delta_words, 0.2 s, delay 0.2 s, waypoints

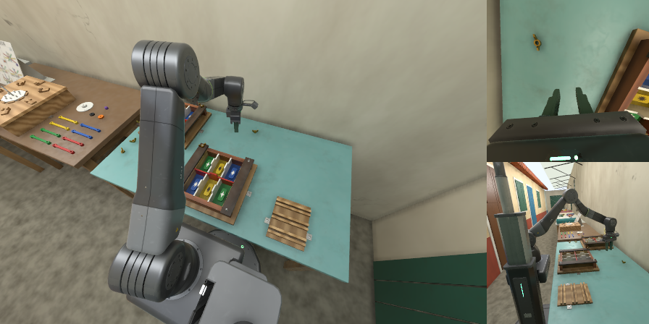R -36 607 623, -1 100 -1, -3 -1 -100, 30. Base. Head -68 56. Camera 710, 0 83 56, 100 0 0

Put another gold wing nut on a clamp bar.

R right 85 down 33 away 52 tipaway 1 ccw 4 B500500500 E500500
